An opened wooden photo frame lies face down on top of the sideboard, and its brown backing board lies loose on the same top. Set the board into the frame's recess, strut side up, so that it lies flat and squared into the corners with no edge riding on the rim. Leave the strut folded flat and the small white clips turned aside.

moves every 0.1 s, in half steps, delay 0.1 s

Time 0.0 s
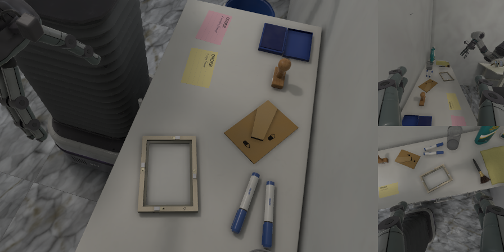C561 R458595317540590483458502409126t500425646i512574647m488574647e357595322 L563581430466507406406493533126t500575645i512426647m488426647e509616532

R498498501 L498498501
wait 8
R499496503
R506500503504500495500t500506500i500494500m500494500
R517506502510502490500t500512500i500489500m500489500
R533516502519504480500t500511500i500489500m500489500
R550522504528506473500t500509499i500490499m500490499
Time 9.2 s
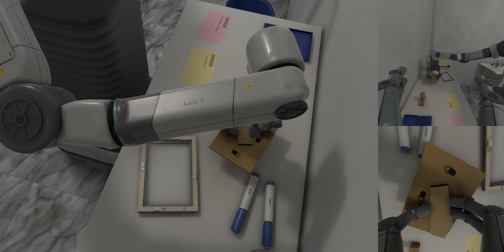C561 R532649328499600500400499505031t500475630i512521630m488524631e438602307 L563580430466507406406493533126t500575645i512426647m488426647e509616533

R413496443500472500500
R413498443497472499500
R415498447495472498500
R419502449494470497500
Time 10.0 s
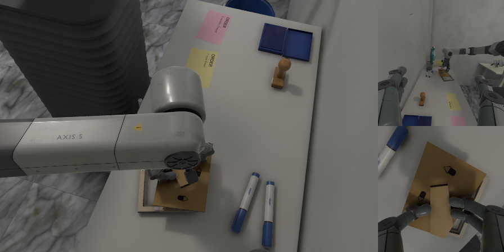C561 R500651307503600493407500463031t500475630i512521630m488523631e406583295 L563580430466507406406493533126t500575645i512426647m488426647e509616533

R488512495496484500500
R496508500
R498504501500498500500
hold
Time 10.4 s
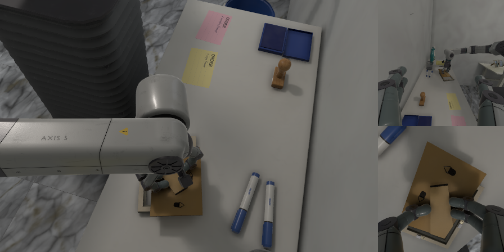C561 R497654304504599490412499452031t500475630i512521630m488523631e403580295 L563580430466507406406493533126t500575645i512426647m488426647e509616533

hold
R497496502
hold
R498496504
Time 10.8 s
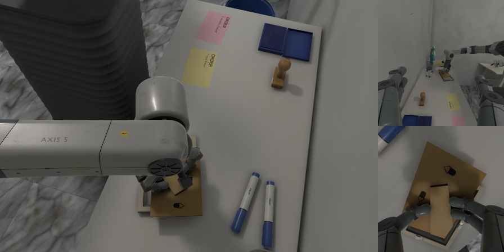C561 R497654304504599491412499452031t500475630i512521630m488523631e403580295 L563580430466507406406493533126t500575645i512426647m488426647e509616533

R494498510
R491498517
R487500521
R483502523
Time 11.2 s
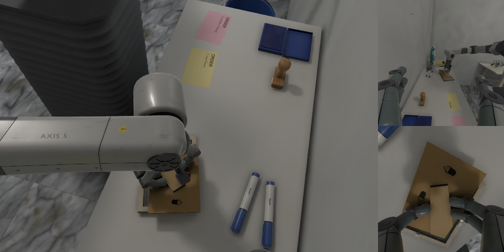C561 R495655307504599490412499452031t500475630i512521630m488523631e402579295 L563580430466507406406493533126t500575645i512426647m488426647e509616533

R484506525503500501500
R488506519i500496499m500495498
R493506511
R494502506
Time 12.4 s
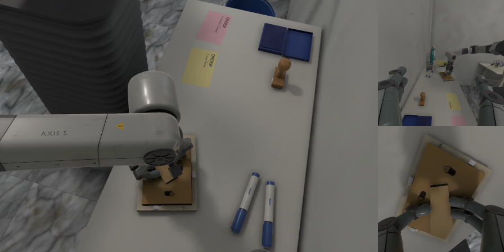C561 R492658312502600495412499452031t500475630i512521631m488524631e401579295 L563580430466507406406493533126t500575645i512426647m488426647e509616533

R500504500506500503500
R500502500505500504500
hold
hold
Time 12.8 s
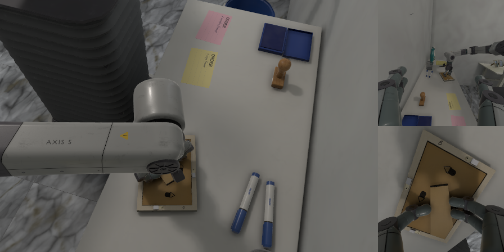C561 R492659312498600499412498452031t500475629i512521631m488524631e402582295 L563580430466507406406493533126t500575645i512426647m488426647e509616533

Rt500504498i500497499m500496498
R498500501t500501500i500499500m500499500
R498498501t500499500i500501500m500501500
Rt500498500
R498496501t500497500i500503500m500503500
R498492501t500497500i500503500m500503500
R497484502t500494500i500508500m500506500
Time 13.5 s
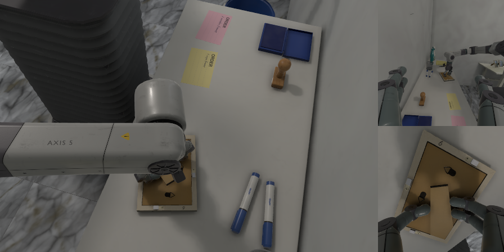C561 R492659312498600498413498452035t500473629i512523631m488525631e402582295 L563580430466507406406493533126t500575645i512426647m488426647e509616533

R495470503499500498500i500507500
R492448507497500495500t500497500
R488430511492500491500
R479426516486502483500
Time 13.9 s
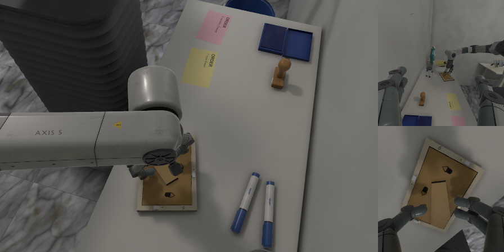C561 R491649313502600496412500452046t500468629i512530631m488531631e399574294 L563580430466507406406493533126t500575645i512426647m488426647e509616533

R473434522482500476500
R471442526481500474500
R470450528481500474500
R467456530483500478500
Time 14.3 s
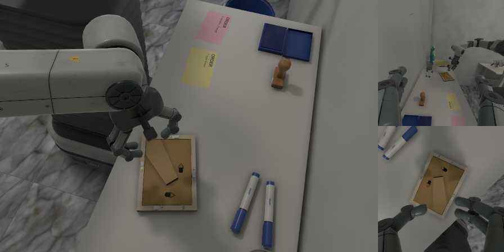C561 R486638317518597483413508452046t500468629i512531631m488531631e392556295 L563580430466507406406493533126t500575645i512426647m488426647e509616533

R467462530485500481500
R473472525490500487500
R479482516496500493500
R487490510498500497500
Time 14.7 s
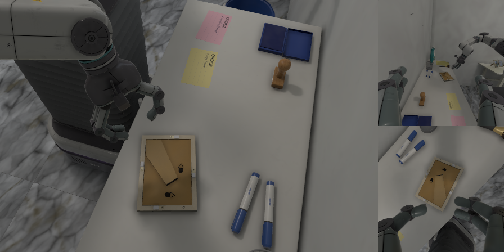C561 R480631322531591474414514450046t500468629i512531631m488531631e384538301 L563580430466507406406493533126t500575645i512426647m488426647e509616533

hold
hold
hold
hold
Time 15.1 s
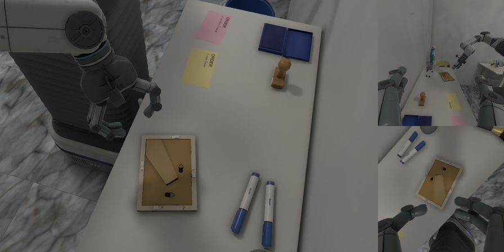C561 R480630323531591473414515450046t500468629i512531631m488531631e384538302 L563580430466507406406493533126t500575645i512426647m488426647e509616533

hold
hold
hold
hold
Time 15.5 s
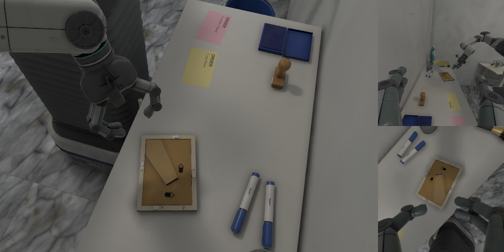C561 R479630323531591473414515450046t500468629i512531631m488531631e384538302 L563580430466507406406493533126t500575645i512426647m488426647e509616533

hold
hold
hold
hold
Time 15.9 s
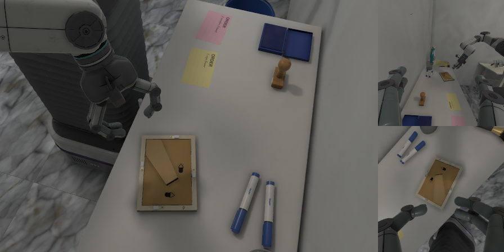C561 R479630323531591473414515450046t500468629i512531631m488531631e384538302 L563580430466507406406493533126t500575645i512426647m488426647e509616533

done
